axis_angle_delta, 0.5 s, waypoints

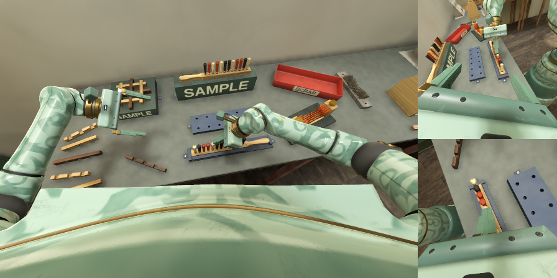R 359 -34 102, 4 56 -83, 100 -5 2, 0. L 388 208 241, 8 -89 -44, -92 11 -38, 110. Camera 82 0 679, 45 -1 -89, -1 -100 0

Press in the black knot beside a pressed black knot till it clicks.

right position: -0.2 1.8 0.6; rotation: -0.95 0.32 -0.08 2.6
left position: 0.2 -0.1 0.0; rotation: 0.33 0.94 -0.07 0.1
